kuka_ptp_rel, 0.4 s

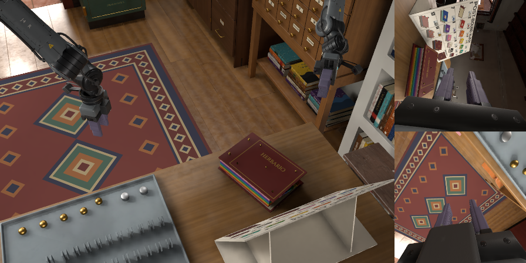R joints 33 83 -89 119 -40 -29 61, 204 -404 147, 0 0 -100, 77 -64 0, 38. L joints 12 62 -73 89 33 33 -42, 430 261 226, 68 -73 -8, -2 -13 99, 29. Torso joints 685. Base. Camera 1144 -489 1081, -62 28 -73, 42 91 -2

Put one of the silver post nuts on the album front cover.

R: PTP_REL {A1 -0.02, A2 0.05, A3 -0.02, A4 0.02, A5 0.04, A6 0.00, A7 -0.03}
SET_base({forward 12.4, left -38.4, turn_left 13.51})
